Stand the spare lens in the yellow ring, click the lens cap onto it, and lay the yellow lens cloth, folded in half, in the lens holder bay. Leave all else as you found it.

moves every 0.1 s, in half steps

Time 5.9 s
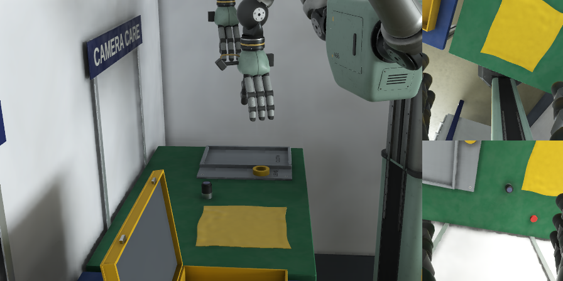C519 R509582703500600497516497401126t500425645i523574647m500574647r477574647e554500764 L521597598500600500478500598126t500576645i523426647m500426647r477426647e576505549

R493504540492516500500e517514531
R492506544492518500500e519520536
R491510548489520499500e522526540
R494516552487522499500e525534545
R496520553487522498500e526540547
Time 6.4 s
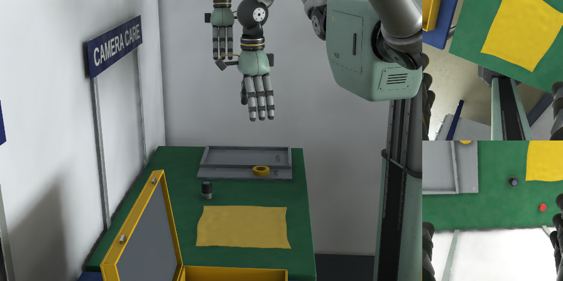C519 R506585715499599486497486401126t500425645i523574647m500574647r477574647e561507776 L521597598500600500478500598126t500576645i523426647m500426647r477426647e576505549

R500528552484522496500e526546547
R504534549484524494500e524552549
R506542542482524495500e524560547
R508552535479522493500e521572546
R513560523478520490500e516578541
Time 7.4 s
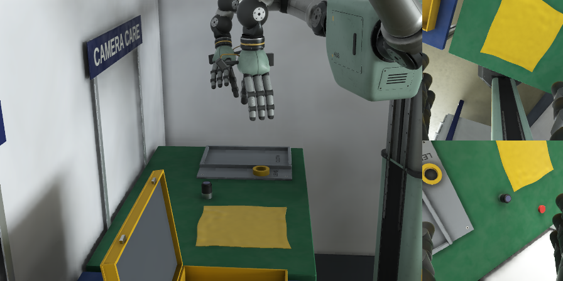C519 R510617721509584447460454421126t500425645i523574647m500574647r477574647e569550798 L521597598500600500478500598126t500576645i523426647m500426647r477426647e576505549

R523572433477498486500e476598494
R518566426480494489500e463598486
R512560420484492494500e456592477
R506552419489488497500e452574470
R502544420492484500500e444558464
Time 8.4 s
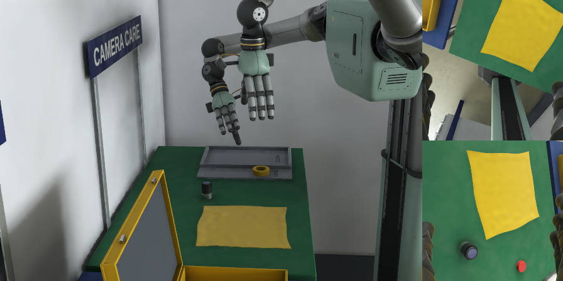C519 R512644681527575440482443420126t500425645i523574647m500574647r477574647e543583781 L521597598500600500478500598126t500576645i523426647m500426647r477426647e576505549

R499526444508476512500e437496445
R498526451512476513500e438488443
R497526459515476516500e440480442
R492522471516478518500e445472445
R488520479518478518500e449466444
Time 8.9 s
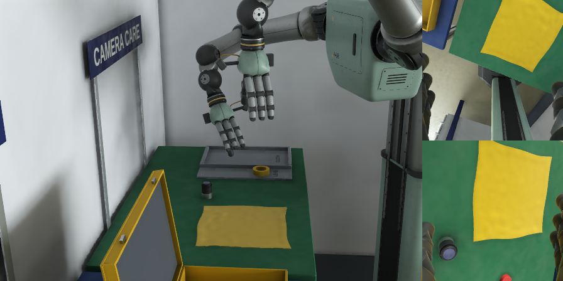C519 R510652671528586456508453412126t500425645i523574647m500574647r477574647e527578767 L521597598500600500478500598126t500576645i523426647m500426647r477426647e576505549

R484518488519478517500e453460445
R480516495520478519500e457458446
R475512501520480519500e465458450
R471508508520484519500e470456454
R468504513518484520500e476456459
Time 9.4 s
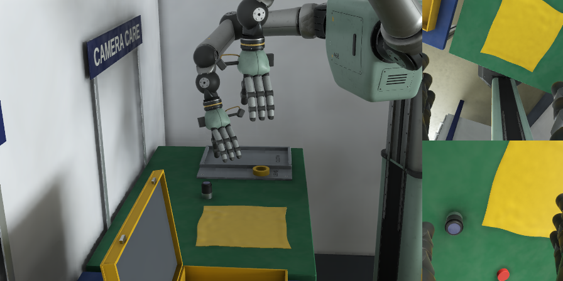C519 R503656671518596478531473409126t500425645i523574647m500574647r477574647e517567753 L521597598500600500478500598126t500576645i523426647m500426647r477426647e576505549

R467502516518486518500e476458459
R468498518517488516500e483462463
R468496519517490516500e486464466
R470494519515490515500e489464470
R474494518514492513500e491470476
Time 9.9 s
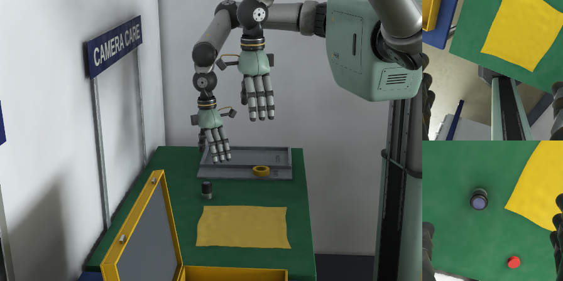C519 R494656677506600493543491410126t500425645i523574647m500574647r477574647e513556745 L521597598500600500478500598126t500576645i523426647m500426647r477426647e576505549

R477492515512494511500e493474475
R483492513509496508500e495482483
R486494510506496507500e497488488
R493496506e498492486
R499498502502500501500
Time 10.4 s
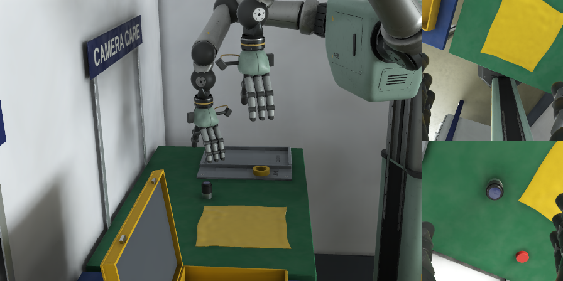C519 R489655679500600500547500411126t500425645i523574647m500574647r477574647e512551741 L521597598500600500478500598126t500576645i523426647m500426647r477426647e576506549

hold
hold
R502498501
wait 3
R504496501
hold
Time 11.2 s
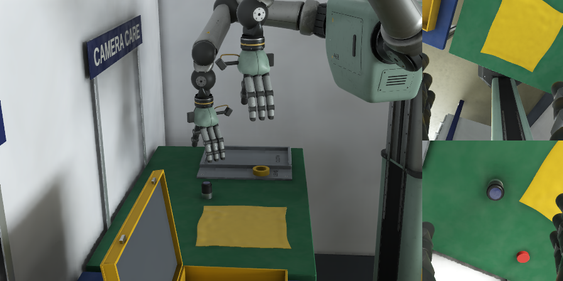C519 R490655680500600500546500411126t500425645i523574647m500574647r477574647e512551741 L521597598500600500478500598126t500576645i523426647m500426647r477426647e576506549

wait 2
Rr500502499
Rr500511495
Rr500517491
Rr500522487
Rr500515491
Rr500512492
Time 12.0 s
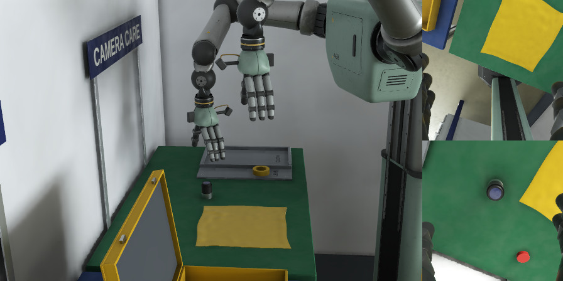C519 R490655680500600500546500411126t500425645i523574647m500574647r477594636e512551741 L521597598500600500478500598126t500576645i523426647m500426647r477426647e576506549

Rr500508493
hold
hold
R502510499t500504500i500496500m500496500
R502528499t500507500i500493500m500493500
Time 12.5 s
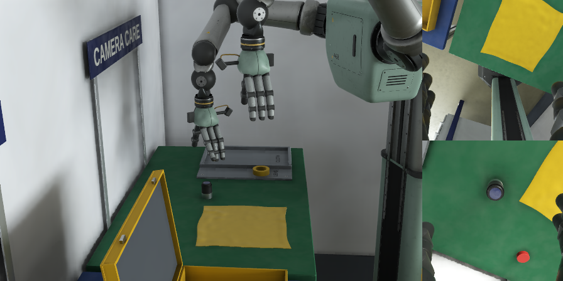C519 R489656680500600500546500411126t500425645i523573647m500573647r477598633e512551741 L521597598500600500478500598126t500576645i523426647m500426647r477426647e576506549

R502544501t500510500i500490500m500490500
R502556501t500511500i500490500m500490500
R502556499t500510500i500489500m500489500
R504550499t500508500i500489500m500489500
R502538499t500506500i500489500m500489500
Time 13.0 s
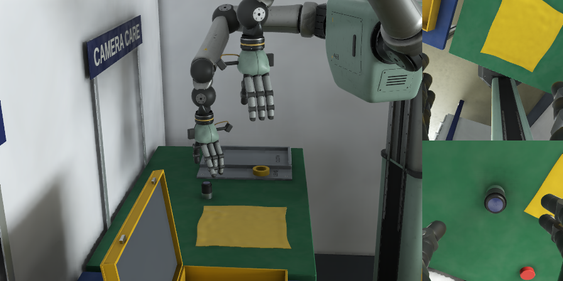C519 R489670679500600500546500411100t500439646i523557647m500557647r477598633e510560738 L521597598500600500478500598126t500576645i523426647m500426647r477426647e576506549

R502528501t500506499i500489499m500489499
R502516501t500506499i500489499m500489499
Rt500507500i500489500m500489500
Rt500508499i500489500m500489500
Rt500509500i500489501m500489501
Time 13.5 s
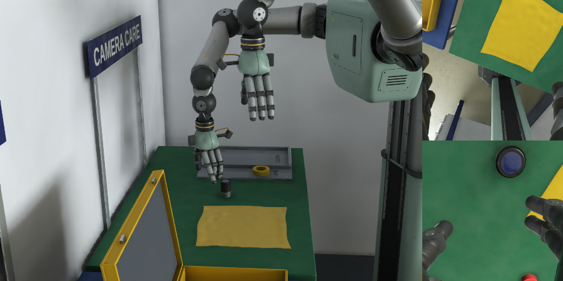C519 R489674680500600500546500411077t500447645i523541647m500541647r477598633e510562738 L521597598500600500478500598126t500576645i523426647m500426647r477426647e576506549

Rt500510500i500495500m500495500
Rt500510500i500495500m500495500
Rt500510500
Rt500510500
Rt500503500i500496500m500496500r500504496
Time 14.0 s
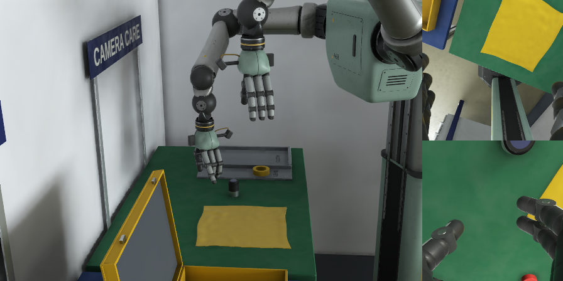C519 R489674680500600500546500411056t500460645i523534647m500534647r477598633e510562738 L521597598500600500478500598126t500576645i523426647m500426647r477426647e576506549

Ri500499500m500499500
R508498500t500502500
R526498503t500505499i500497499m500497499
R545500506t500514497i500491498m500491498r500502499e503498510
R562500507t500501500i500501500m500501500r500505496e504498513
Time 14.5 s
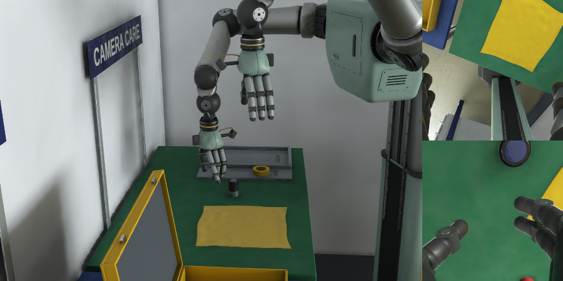C519 R494674680500600500546500411047t500466644i523530646m500530646r477598633e511562739 L521597598500600500478500598126t500576645i523426647m500426647r477426647e576506549

R569498507t500500501i500503501m500503501r500504496e505498519
R564498507500498500500t500496501r500503497
R552498506
R541500505500500500500
R526498503
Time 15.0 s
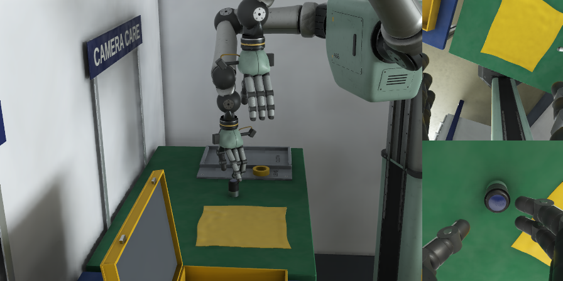C519 R510674682500600500547500411049t500465645i523532647m500532647r477602629e512563743 L521597598500600500478500598126t500576645i523426647m500426647r477426647e576506549

R513498501
hold
hold
R501516498t500501500i500499500m500499500
R501534496t500502500i500498500m500498500
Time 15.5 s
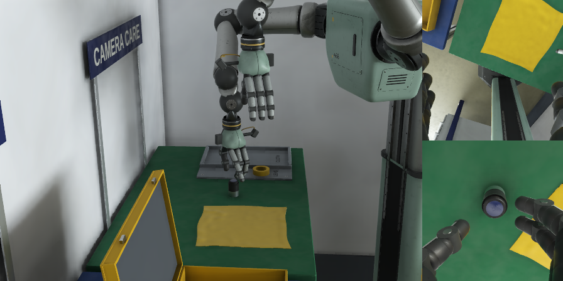C519 R511675682500600500546500411049t500465645i523532647m500532647r477602629e512564743 L521597598500600500478500598126t500576645i523426647m500426647r477426647e576506549

R503542495t500505499i500495499m500495499r500498502
R501540498t500501500i500499500m500499500r500501500
R502536499t500501500
R502526501
R502512501
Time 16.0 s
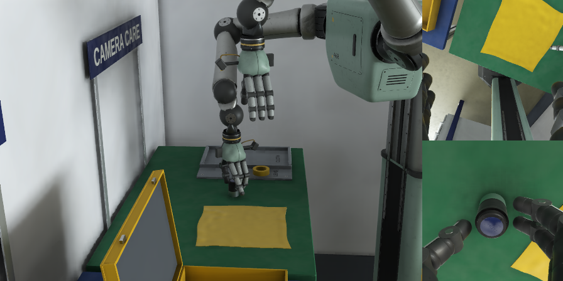C519 R511686681500600500546500411045t500468645i523530647m500530647r477602630e512571740 L521597598500600500478500598126t500576645i523426647m500426647r477426647e576506549

hold
Rr500502498
hold
Rt500501500i500498500m500498500r500501499
Rt500504500i500495500m500495500
hold
Rt500505500i500495500m500495500r500502498
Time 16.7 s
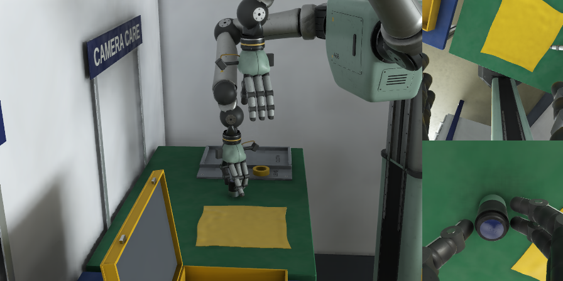C519 R511686681500600500546500411039t500470645i523526647m500526647r477600631e512571740 L521597598500600500478500598126t500576645i523426647m500426647r477426647e576506549

Rt500504500i500495500m500495500
Rt500504500i500495500m500495500
Rt500504500i500495500m500495500
Rt500504500i500495500m500499500
Rt500500501i500495500
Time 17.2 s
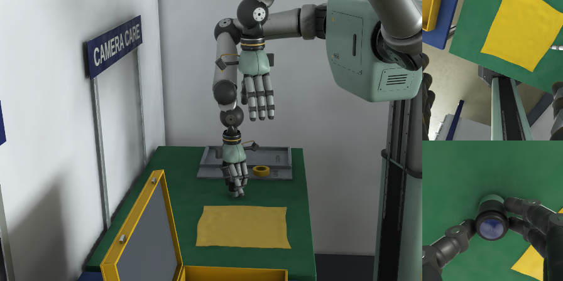C519 R511686681500600500546500411031t500475645i523520647m500523647r477600631e512571740 L521597598500600500478500598126t500576645i523426647m500426647r477426647e576506549

Rt500499500i500495500
Ri500495500
Ri500498500
Rt500507498i500496498m500495498r500501499
Rt500512497i500494497m500492497r500498502
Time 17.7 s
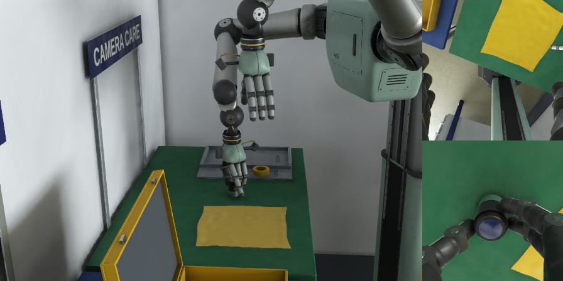C519 R511686681500600500546500411030t500474645i523516647m500522646r477600632e512571740 L521597598500600500478500598126t500576645i523426647m500426647r477426647e576506549

R502496501t500509498i500495498m500493498r500494505
R505476505t500509498i500494498m500493499r500493506
R509452510500498500500t500510497i500492497m500491498r500493505e502468514
R521436529500496500500t500511497r500494504e509454539
R533432551500494500500t500512496i500491497m500490497r500496503e520456557
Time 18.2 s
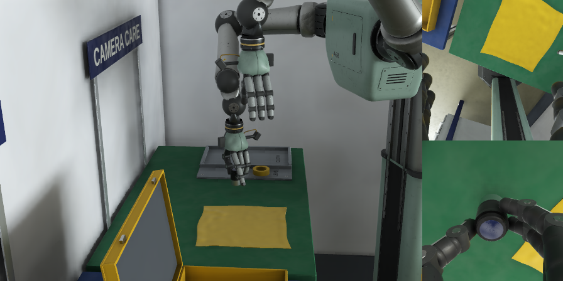C519 R514676686500600500548500412029t500476645i523516646m500522647r477590639e513565745 L521597598500600500478500598126t500576645i523426647m500426647r477426647e576505549

R547452570500494500500t500514495i500490496m500489496r500495503e532472576
R555476584500492500500t500515495i500489496m500487496r500495503e543486585
R561492591500490500500t500515495r500498501
R561498589501490498500r500497501e567518595
R558498587501492498500r500497501
